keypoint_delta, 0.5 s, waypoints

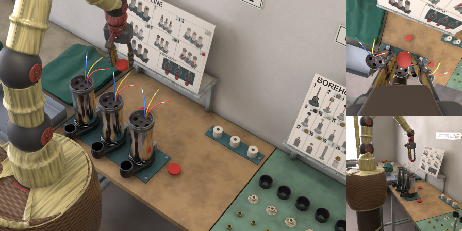R -144 1211 1385, 4 99 14, 96 0 -27, 50. Base. Camera 1594, 3 73 68, 100 -4 0

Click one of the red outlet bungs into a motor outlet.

R477520361521500505492500486
